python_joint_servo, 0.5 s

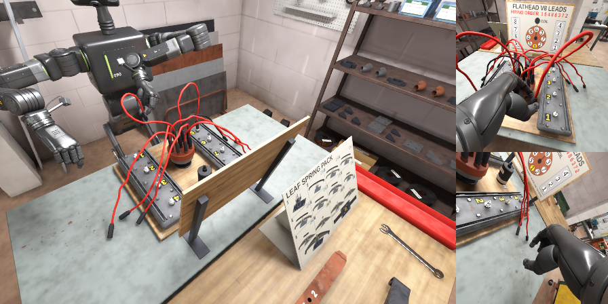R joints 91 75 -83 106 79 -61 5, 490 -373 213, 8 -16 -98, 91 42 1, 17, tips 15 24 125, 15 70 126, 6 43 74, -10 40 66, -22 39 60. L joints 110 13 -102 128 48 -88 161, 393 -70 241, 31 -54 -78, -89 -46 -3, 3, tips 16 -34 123, 16 -59 124, 7 -45 63, -10 -42 56, -22 -41 51. Torso joints 326. Base. Camera 1198 -338 764, -53 50 -68, 66 75 5
right.servo_j([1.596, 1.315, -1.444, 1.854, 1.372, -1.064, 0.096])
right.gripper.move(0.017)
right.move_thumb(0.015, 0.024, 0.125)
right.move_index(0.015, 0.070, 0.126)
right.move_middle(0.006, 0.043, 0.074)
right.move_ring(-0.010, 0.040, 0.066)
right.move_little(-0.022, 0.039, 0.060)
left.servo_j([1.913, 0.228, -1.777, 2.237, 0.844, -1.534, 2.817])
left.gripper.move(0.003)
left.move_thumb(0.016, -0.034, 0.123)
left.move_index(0.016, -0.059, 0.124)
left.move_middle(0.007, -0.045, 0.063)
left.move_ring(-0.010, -0.042, 0.056)
left.move_little(-0.022, -0.041, 0.051)
torso.move(0.326)
base.move(0.000, 0.000, 0.000)

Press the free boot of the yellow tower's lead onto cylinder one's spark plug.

right.servo_j([1.626, 1.316, -1.478, 1.855, 1.377, -1.056, 0.098])
right.gripper.move(0.018)
right.move_ring(-0.010, 0.040, 0.065)
right.move_little(-0.021, 0.039, 0.059)
left.servo_j([1.478, 0.047, -1.681, 1.944, 0.463, -1.640, 2.686])
left.gripper.move(0.000)
left.move_thumb(0.020, -0.064, 0.108)
left.move_index(0.022, -0.028, 0.108)
left.move_ring(-0.011, -0.042, 0.057)
left.move_little(-0.021, -0.041, 0.052)
